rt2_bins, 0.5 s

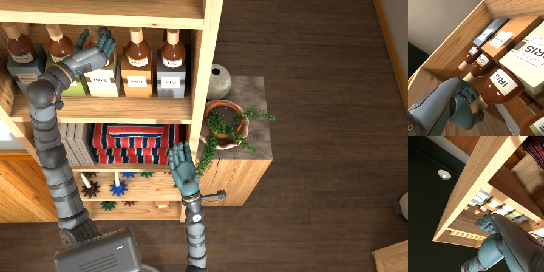R 419 68 1483, 0 0 100, 42 91 0, 90, tips 15 -6 124, 21 99 125, 4 99 125, -12 100 122, -28 99 105. L 424 441 1694, 71 70 4, -70 71 7, 28, tips 14 -26 124, 21 -70 125, 4 -69 125, -12 -64 122, -28 -65 109. Camera 92 -175 2478, 37 24 -90, 68 -72 9

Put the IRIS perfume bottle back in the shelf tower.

0 128 128 128 128 128 128 17 128 128 128 128 128 128 128 128 128 128 128 128 128 128 128 128 128 128 128 128 128 134 128 138 128 128 121 128 129 122 128 128 118 128 128 117 128
